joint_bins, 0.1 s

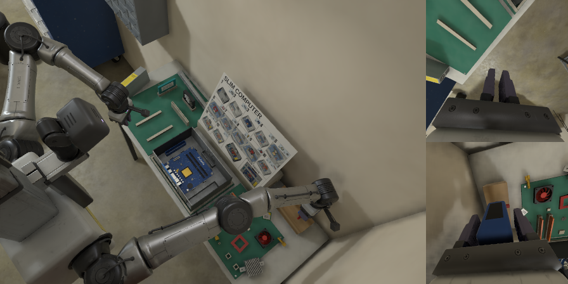R joints 93 13 120 24 -128 -77 -114, 681 -526 176, -2 -15 -99, -99 14 0, 61. L joints 120 52 -126 131 -84 70 6, 390 231 203, 0 0 -100, -91 -41 0, 12. Torso joints 345. Base. Camera 178 -395 1254, 35 27 -90, 72 -69 8

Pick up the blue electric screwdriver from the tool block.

128 128 128 128 128 128 128 58 128 128 128 128 128 128 128 32 128 128 128 128
